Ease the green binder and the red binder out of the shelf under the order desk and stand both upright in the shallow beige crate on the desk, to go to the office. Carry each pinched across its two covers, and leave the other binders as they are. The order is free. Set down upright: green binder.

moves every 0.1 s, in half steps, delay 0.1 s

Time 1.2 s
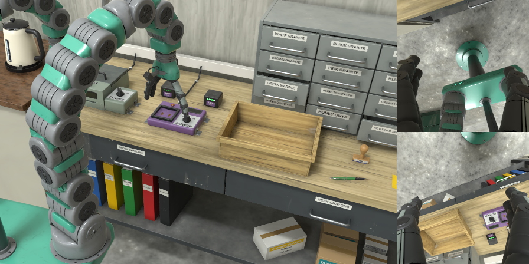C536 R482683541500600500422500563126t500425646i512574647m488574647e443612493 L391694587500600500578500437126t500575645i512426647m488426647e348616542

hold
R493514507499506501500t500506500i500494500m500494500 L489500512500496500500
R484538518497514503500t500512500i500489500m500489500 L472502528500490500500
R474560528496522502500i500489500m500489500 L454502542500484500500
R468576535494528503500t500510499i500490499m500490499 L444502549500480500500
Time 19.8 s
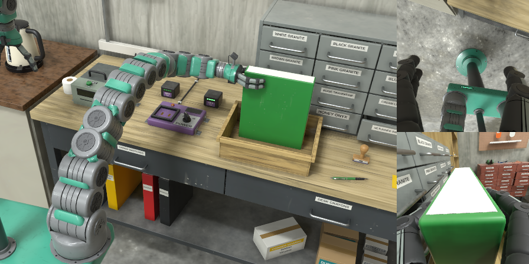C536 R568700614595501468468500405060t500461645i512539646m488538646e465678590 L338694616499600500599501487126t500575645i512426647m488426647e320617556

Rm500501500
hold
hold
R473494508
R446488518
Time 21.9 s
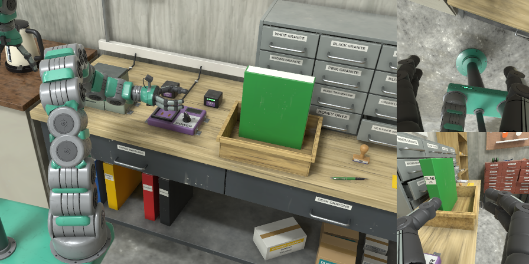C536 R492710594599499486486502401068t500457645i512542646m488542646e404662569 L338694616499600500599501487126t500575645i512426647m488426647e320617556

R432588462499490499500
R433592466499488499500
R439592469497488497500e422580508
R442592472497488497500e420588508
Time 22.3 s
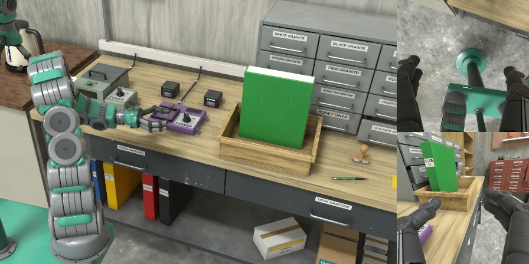C536 R476730585600496496496501400068t500457645i512542646m488542646e389674569 L338694616499600500599501487126t500575645i512426647m488426647e320617556

R444596473497488497500e421596506
R446598476499488499500e422600502
R449598478499486499500
R452600481497484500500
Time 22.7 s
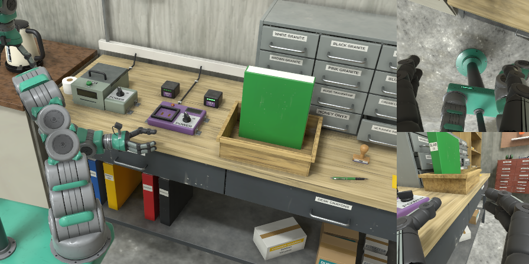C536 R464751580600493506506500400068t500457645i512542646m488542646e371695570 L338694616499600500599501487126t500575645i512426647m488426647e320617556

R457602485496482502500
R458604489496480502500
R461604492497478500500
R466606496496476502500
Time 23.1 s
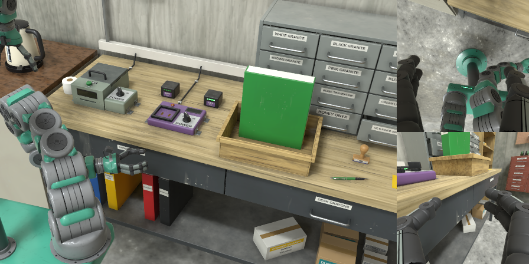C536 R456770578598492519519497402068t500457645i512542646m488542646e355721567 L338694616499600500599501487126t500575645i512426647m488426647e320617556

R469608501494474503500e446624443
R473606508493472505500
R478604518493468505500
R486604528493468507500
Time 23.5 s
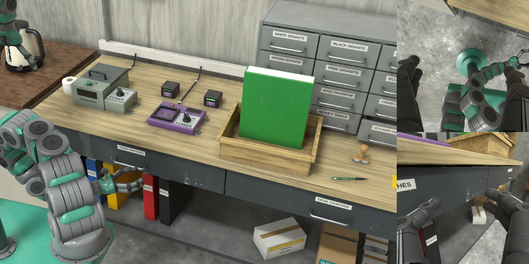C536 R449792578592493538537494407068t500457645i512542646m488542646e344749556 L338694616499600500599501487126t500575645i512426647m488426647e320617556

R490600537493466507500
R495594547492464509500
R497588554491462510500
R498584558491462510500
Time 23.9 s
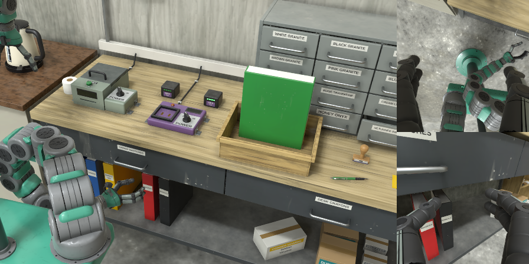C536 R446816588579499562562492422068t500457645i512542646m488542646e347769549 L338694616499600500599501487126t500575645i512426647m488426647e320617556

R500576562492462512500e573540524
R501570561492462512500e584532536
R503564559492462512500e594528542
R504558558495462512500t500501500e604522549
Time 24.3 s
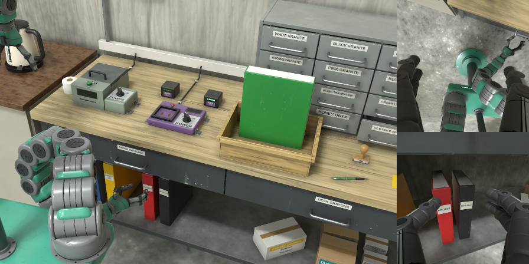C536 R446831599562508578578493438068t500457645i512542646m488542646e362778554 L338694616499600500599501487126t500575645i512426647m488426647e320617556

R504550552495464512500e607516546
R502542542496468510500
R503532532496474507500
R504524525497480506500
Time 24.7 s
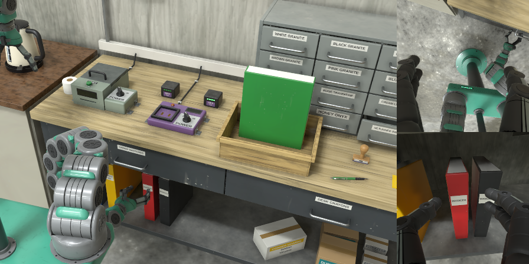C536 R445843610541515590591498459067t500457645i512542646m488542646e382782563 L338694616500600500599501487126t500575645i512426647m488426647e320617556

R502512515497486503500
R503504506499494501500
hold
hold
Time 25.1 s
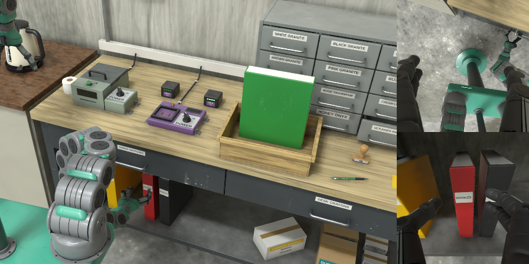C536 R445846614532518593594500467067t500458645i512542646m488542646e392782566 L338694616499600500599501487126t500575645i512426647m488426647e320617556

hold
hold
R505498518
R510498536
R515498549
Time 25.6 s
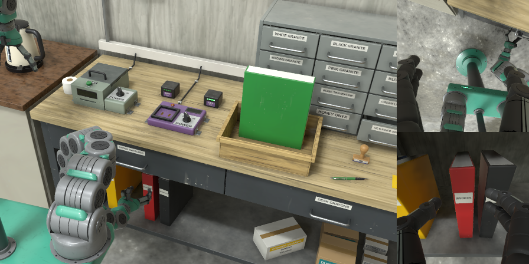C536 R445846614532518593595500467067t500458645i512542646m488542646e394781567 L338694616499600500599501487126t500575645i512426647m488426647e320617556

R517500553
R518498554
R518498552
R515498546
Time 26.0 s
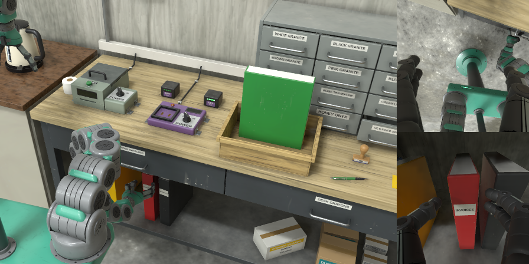C536 R449846626533517593594500467067t500458645i512542646m488542646e404777575 L338694616499600500599501487126t500575645i512426647m488426647e320617556

R512500541t500503500i500497500m500497500
R510500534t500505500i500495500m500495500
R505500527
R503500514t500505500i500499500m500495500
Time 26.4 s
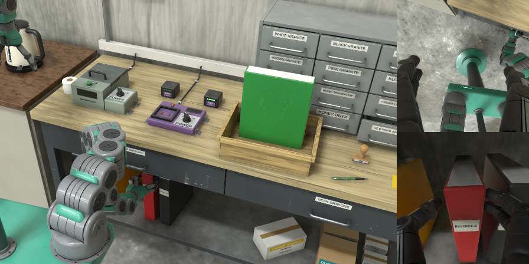C536 R452846635532517593594500467063t500460645i512540646m488540646e413774579 L338694616499600500599501487126t500575645i512426647m488426647e320617556

R500500506t500505500i500501500m500495500
Rt500505500m500499500
Rt500504500m500501500
Rt500505500i500495500m500495500
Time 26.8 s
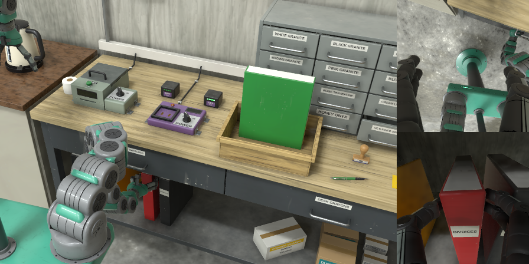C536 R452846637532517593594500467055t500465645i512538646m488537646e415773580 L338694616499600500599501487126t500575645i512426647m488426647e320617556

Rt500516496i500485498m500484498
Rt500527491i500476495m500474494
Rt500531489i500475494m500473493
R499500499t500532488i500474494m500472493
R495498490t500532488
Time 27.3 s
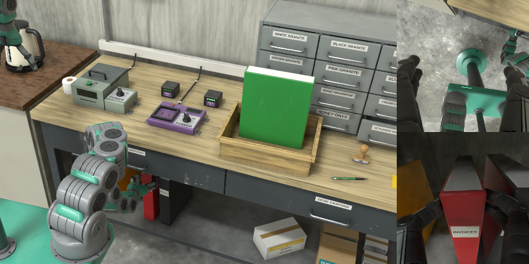C536 R452846637532517593594500467051t500468645i512535646m488535646e415773580 L338694616499600500599501487126t500575645i512426647m488426647e320617556

R493498480
R490496472
R489496468
R487498464
